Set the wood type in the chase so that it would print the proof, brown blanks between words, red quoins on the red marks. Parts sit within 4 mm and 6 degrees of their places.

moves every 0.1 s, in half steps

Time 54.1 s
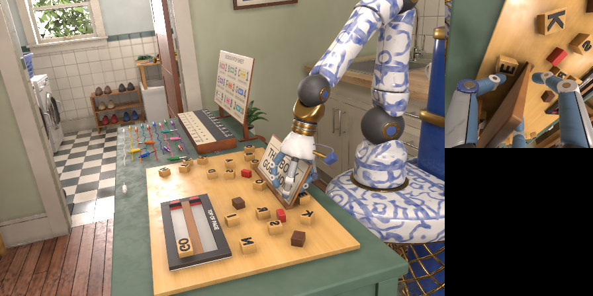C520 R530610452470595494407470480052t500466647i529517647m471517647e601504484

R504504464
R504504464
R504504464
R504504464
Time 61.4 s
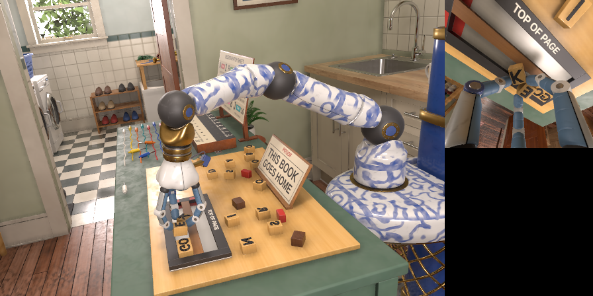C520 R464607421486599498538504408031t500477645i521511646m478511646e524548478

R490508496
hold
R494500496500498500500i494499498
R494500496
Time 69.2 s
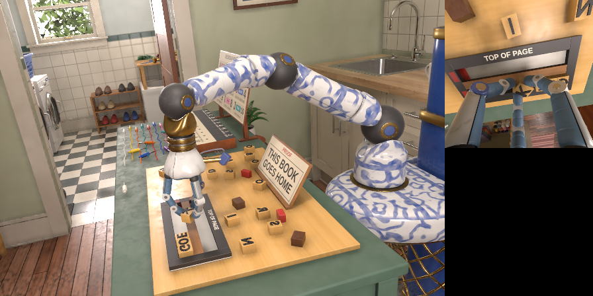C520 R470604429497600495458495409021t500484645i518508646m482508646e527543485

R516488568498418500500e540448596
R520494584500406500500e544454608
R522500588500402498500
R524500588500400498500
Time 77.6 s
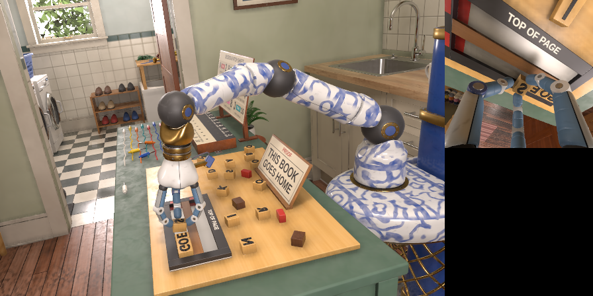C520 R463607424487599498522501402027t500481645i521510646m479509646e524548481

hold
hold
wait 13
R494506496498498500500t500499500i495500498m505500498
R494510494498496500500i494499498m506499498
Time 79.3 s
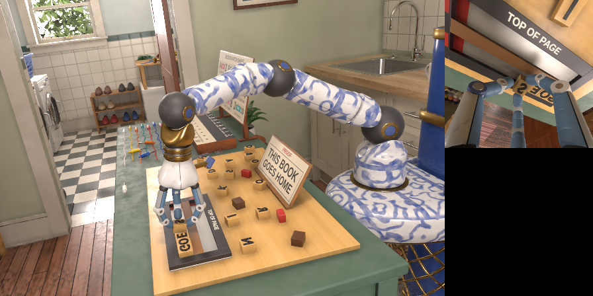C520 R464608424487599497523500403028t500481645i522510646m479509646e524547481

R496510494
R498508494
R498504496t500501500
R496504496500500498500
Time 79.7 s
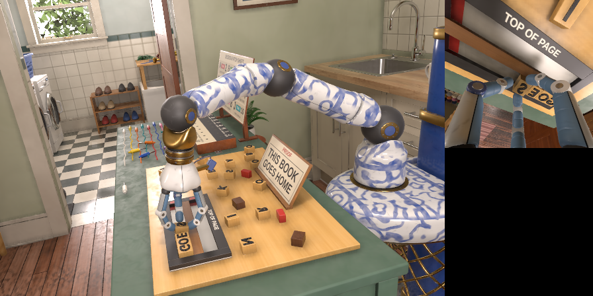C520 R464609424487599497524500403028t500481645i521510646m479509646e524547482

R492504494500500494500
R490506492502500490500i494499498
R486506492502500488500
R484506492502498486500
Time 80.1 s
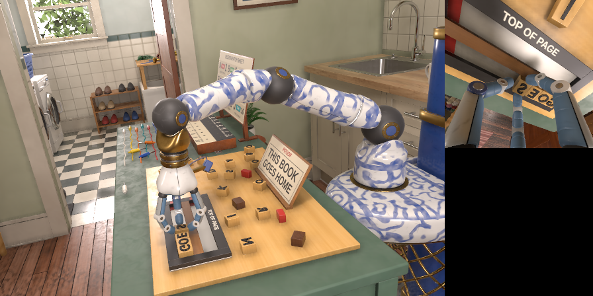C520 R464611423495600499524500403027t500481645i521510646m479509646e523551478

R484506494502498486500
R488506492502500490500
hold
hold
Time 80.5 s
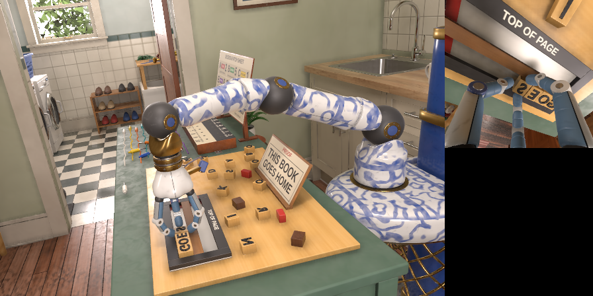C520 R464612423500600500524500403027t500481645i521510646m479509646e521557472

hold
R488500496
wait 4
Rt500499500m506500498
R490498496t500495501i498501499m502502499
Rt500491501i502504500m497505500
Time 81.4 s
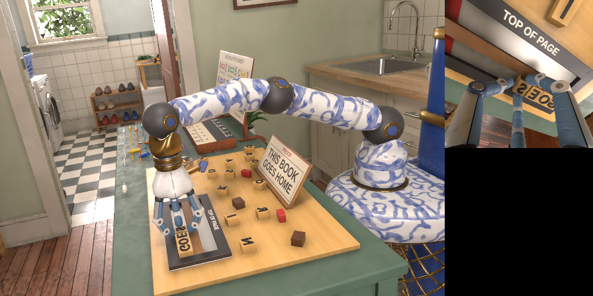C520 R463611423500600500524500403028t500480645i522510646m479509646e521556472

Rt500491502i504504501m496505501
Rt500494501i504504501m496504501
hold
Ri501501500
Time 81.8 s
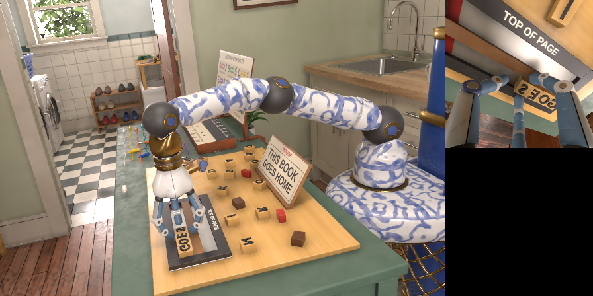C520 R464611423500600500524500403042t500471647i525515647m475514647e521556472

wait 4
R490500496
hold
hold
R490490494
R492478496500502500500
R500470504500512500500
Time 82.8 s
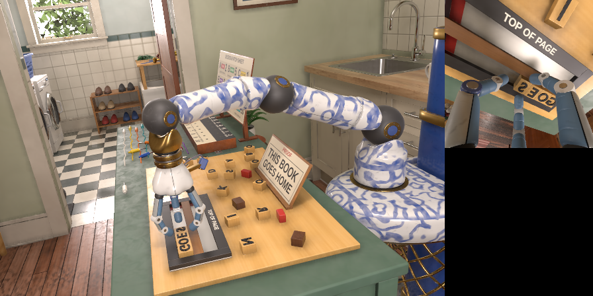C520 R464609423500600500524500403042t500471647i525515647m475514647e522555472

R512468516500526500500t500498500i501501500m499501500
R536478534502550498500
R558490550504570498500
R570496562504580498500e574386600
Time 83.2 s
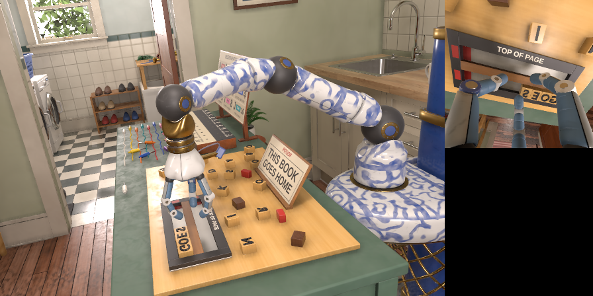C520 R473604430500600502489502401045t500469647i526515647m474515647e527543483

R576500566504586498500e588390588
R576500564504588496500e600394570
R576500562502586496500e608400552
R566506554502580496500e608412536
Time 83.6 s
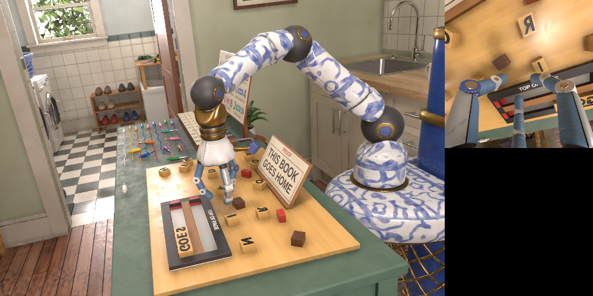C520 R491604445502600503430504428045t500469647i526515647m474515647e541526496

R554510544502570496500e598428522
R534512528500550496500
R514510514500526496500
R500506504500510498500
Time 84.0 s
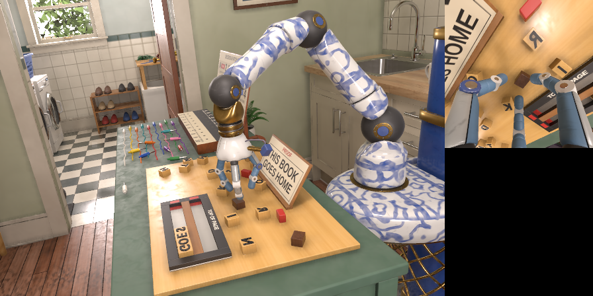C520 R500606452505600503409506460045t500469647i526515647m474515647e549520498

hold
hold
hold
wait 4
R494498496
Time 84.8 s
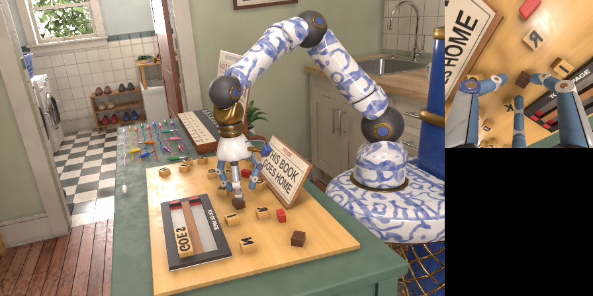C520 R500606452505600503408506461045t500469647i526515647m474515647e549520498

hold
hold
R494498498
hold
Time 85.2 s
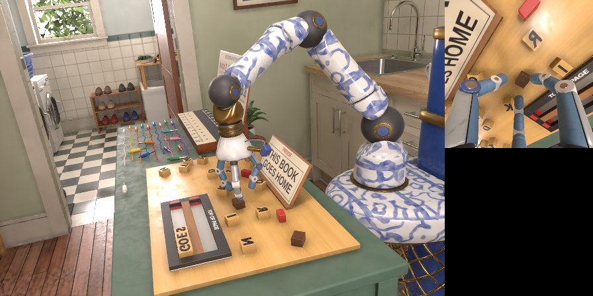C520 R500606452505600503408506461045t500469647i526515647m474515647e549520498

R494502498
R498510500498502500500
R500516502498504500500
R500524502
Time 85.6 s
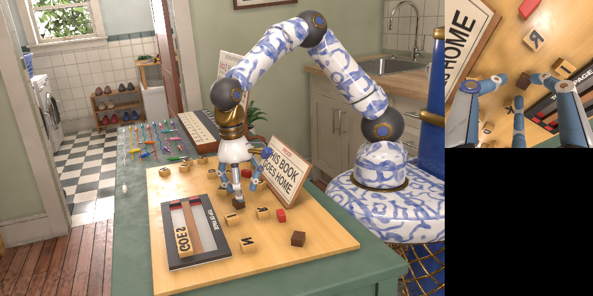C520 R500608453505600502408506462045t500469647i526515647m474515647e549520499

R498530500t500503500i497498500m503498500
R496524498t500509500i492495500m507496500
R496514498t500512500i489494500m511494500
R494506498t500502499i497498499m503498499
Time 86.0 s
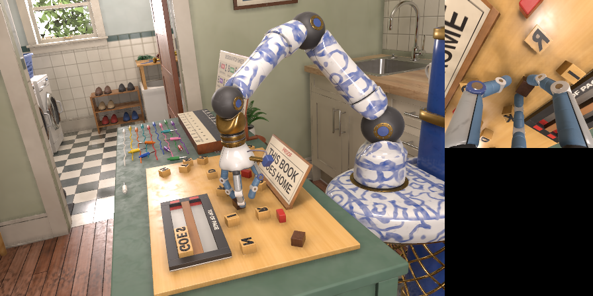C520 R501613453505600502408506462030t500479647i521511648m479512647e548521499

Rt500502498i494497497m506497497
Rt500501498i494498496m507497496
R496502498t500505499i491496497m509496497
hold
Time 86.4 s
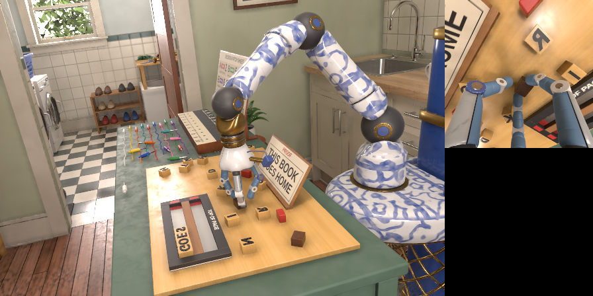C520 R501613453505600502408506462027t500480645i521509646m479509646e548521499

hold
hold
hold
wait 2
R494488498
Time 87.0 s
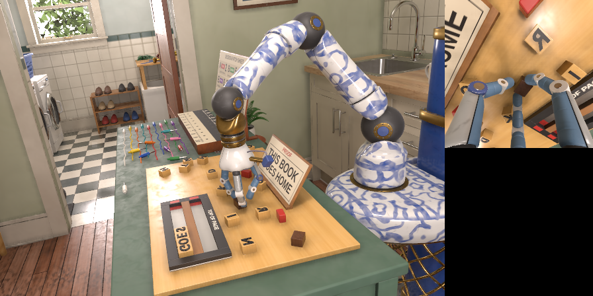C520 R501613453505600502408506462026t500482645i521508646m479509646e548521499

R492474498500498500500
R484462492500486502500
R470456484500470502500
R446462470502444504500
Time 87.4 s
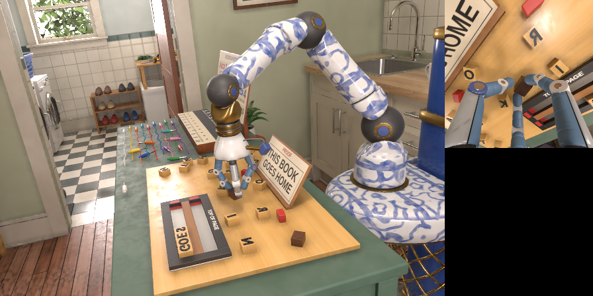C520 R496604451503600503415505447026t500482645i521508646m479509646e548520498

R422474458504420506500e482512492
R404486450504408510500e468524490
R396496446502404512500
R394502442500402512500
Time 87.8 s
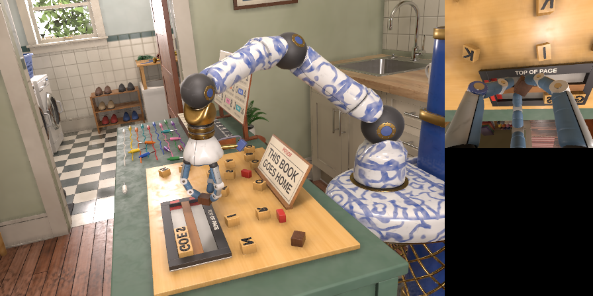C520 R477602440494600505468503405026t500482645i521508646m479509646e535532493

R400506444498406512500
R418516456496422510500
R440524468496444508500
R462524480498468506500
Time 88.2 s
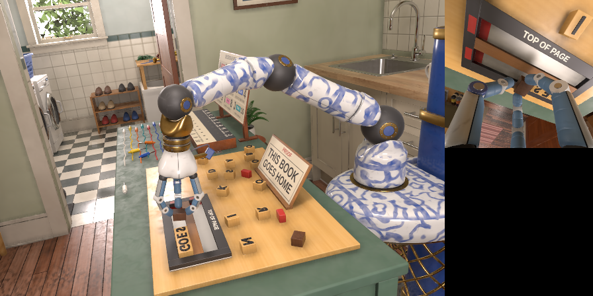C520 R462606432488599499519501402026t500482645i521508646m479509646e526545486

R482518490498488504500
R490510496
hold
hold
hold
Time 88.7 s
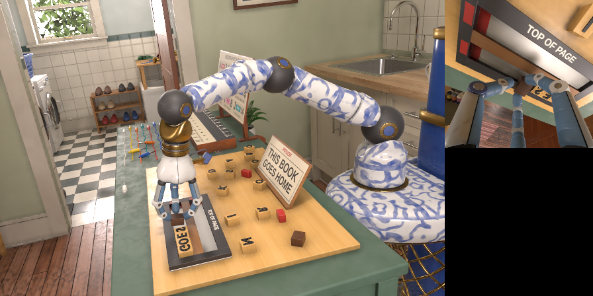C520 R461608432486599498522501402026t500482645i521508646m479509646e525546486

hold
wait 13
R496506492498498500500
R500512488496496500500i493499498m507499498
R500512490i492499497m508499497e520468534
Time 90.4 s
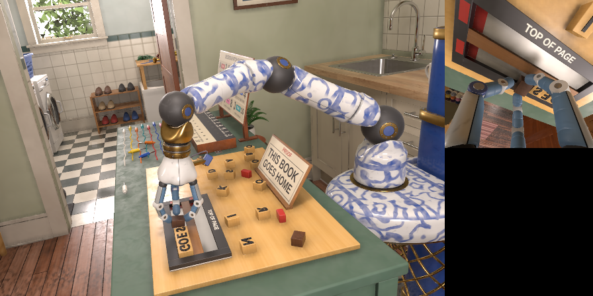C520 R462609431486599497523500403026t500482645i521508646m479509646e525546486

R500508496
R498504496
R496504496500500498500
R492506494500500494500
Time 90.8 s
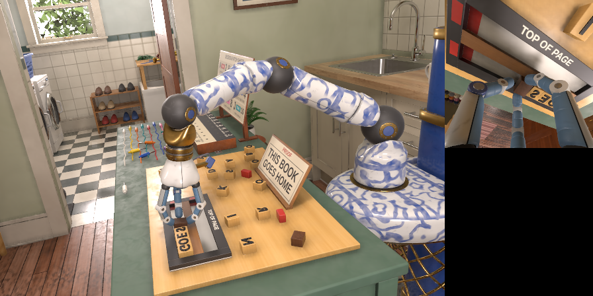C520 R463610430486599496523500403026t500482645i521508646m479508646e524547487

R490506494500500490500
R488504494502500486500
R486504492504500484500
R486504492502500488500
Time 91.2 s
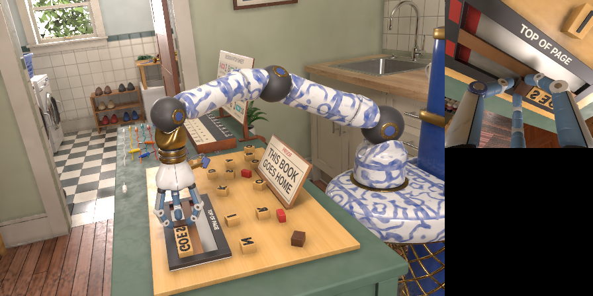C520 R462611430496600498523499403026t500482645i521508646m479508646e522552481

R488502494502500492500
hold
R490500494500500498500
hold
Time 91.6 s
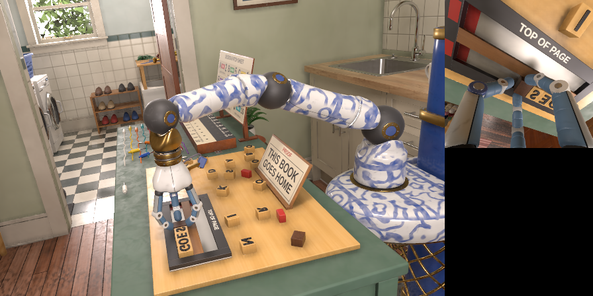C520 R462611429500600499523499403026t500482645i521508646m479508646e521555478

hold
hold
hold
R492500498
R492502498
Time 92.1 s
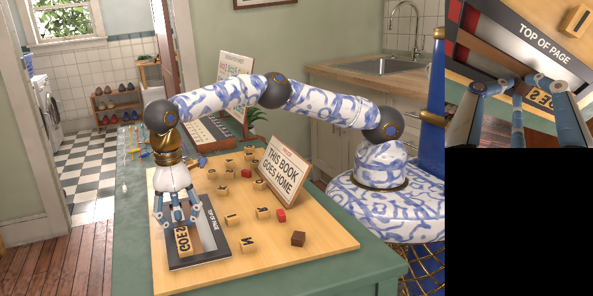C520 R462612429500600499523499403026t500482645i521508646m479508646e521555478

hold
hold
hold
Rt500499500i493500498m507500498
R490498496t500495501i498502499m503502499
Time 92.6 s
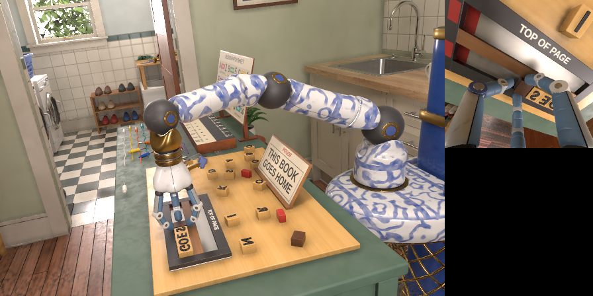C520 R462612429500600499523499403026t500482645i521508646m479508646e521555478

Rt500491501i503505500m498505500
Rt500490502i504506501m496506501
Ri504505501m496505501
hold
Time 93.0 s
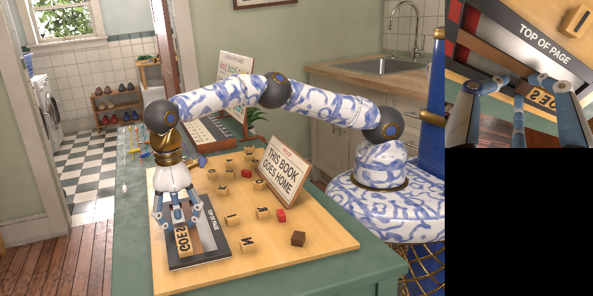C520 R462612429500600499523499403040t500472647i524514647m476514647e521555478

Rt500499500i501501500m499501500
hold
hold
R490490496
R490478500
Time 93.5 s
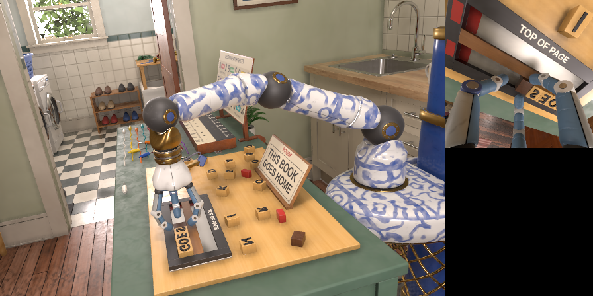C520 R462610430500600499523499403042t500471647i525515647m475515647e521554478

R492470512500504500500
R494466532500508500500t500498500i502501500m498501500
R498476568500516500500
R502490600502524500500
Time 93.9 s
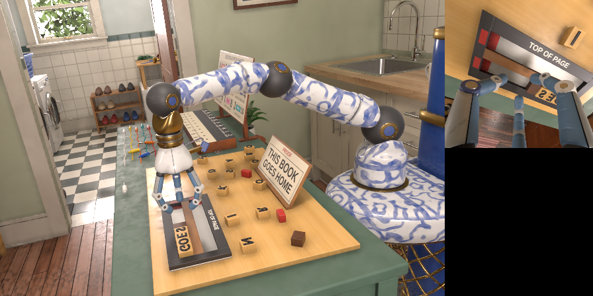C520 R463604441499600500514500401045t500469647i526516647m474516647e523549485

R504498620502526498500e552426620
R506500626502528498500e558432616
R506500632502528498500e568436606
R506500632502528498500e572440596
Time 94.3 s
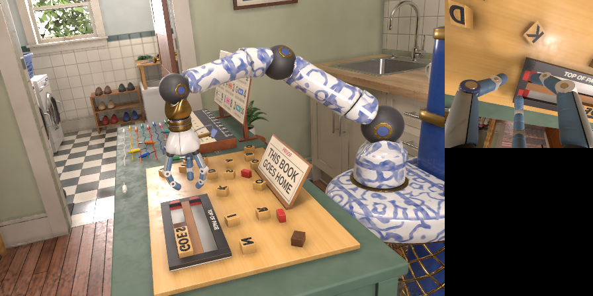C520 R466604470500600501493501400046t500469647i527516647m473516647e530541505

R504500632502528498500e574444586
R504498630502528498500e574448576
R504500632504528498500e574456570
R504500632504528498500
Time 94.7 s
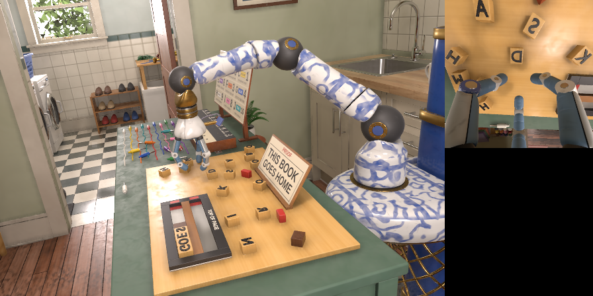C520 R469604499501600503471503404046t500469647i527516647m473516647e538537519

R504500632502528498500
R504500630502528500500
R504504618502526500500
R502506598502522498500e554480540
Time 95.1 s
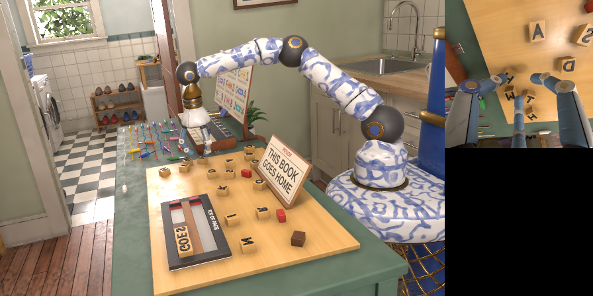C520 R472605526503600504453504412046t500469647i527516647m473516647e544536529

R498508564502516498500e546480530
R496508532502508500500e542474520
R494504514
hold
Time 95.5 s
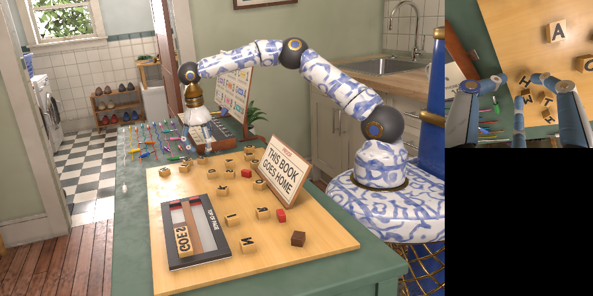C520 R472606532503600505448506415046t500469647i527516647m473516647e545538532

hold
hold
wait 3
R492500502
hold
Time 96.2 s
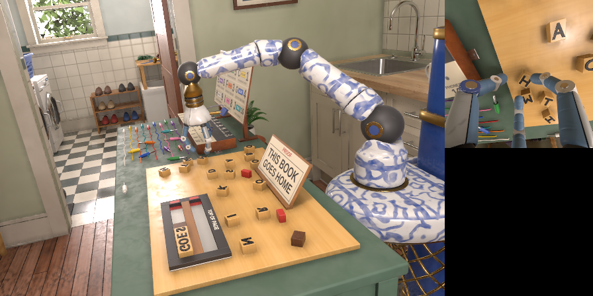C520 R472606532503600505448506415046t500469647i527516647m473516647e545538532

hold
hold
R498508504
R500518506
R500526506
